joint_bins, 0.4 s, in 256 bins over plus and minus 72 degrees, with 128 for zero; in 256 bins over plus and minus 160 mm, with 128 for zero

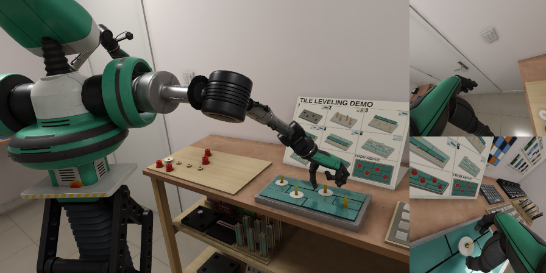R joints 88 124 -120 97 -141 44 -89, 144 -737 922, 4 -4 -100, 10 -99 4, 56, tips 14 9 124, 23 81 125, 6 80 125, -10 40 66, -22 39 60. L joints 86 19 -50 87 48 -106 47, 548 60 1294, 0 0 -100, -100 0 0, 96, tips 15 12 123, 21 -106 124, 4 -106 125, -13 -107 122, -28 -104 102. Torso joints 373. Base. Camera -705 -555 1412, 92 21 -33, 18 -97 -13

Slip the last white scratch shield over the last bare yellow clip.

135 120 131 149 127 175 162 144 129 130 128 128 128 128 128 129 128 128 128 128 128 128 128 128 128 128 128 128 128 128 255 128 128 128 128 128 128 128 128 128 128 128 128 128 128 128 130 128 128 128
